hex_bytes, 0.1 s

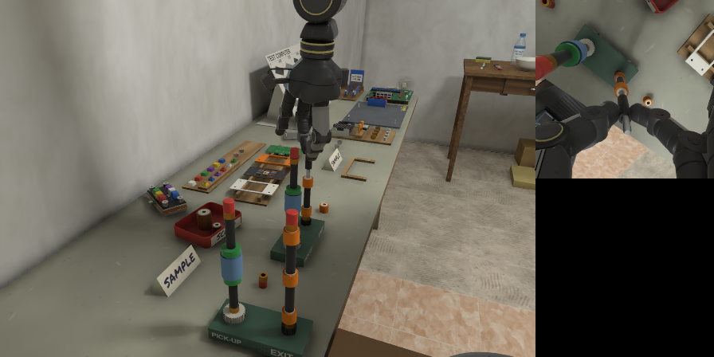R 82 291 751, -3 100 7, -26 -7 96, 8, tips 0 -17 175, 30 102 174, 0 14 177, -30 103 173. Camera 499, 0 43 90, 100 0 0

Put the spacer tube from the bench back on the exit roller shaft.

80480683D800800800FFF800800800800800800800800800800800800
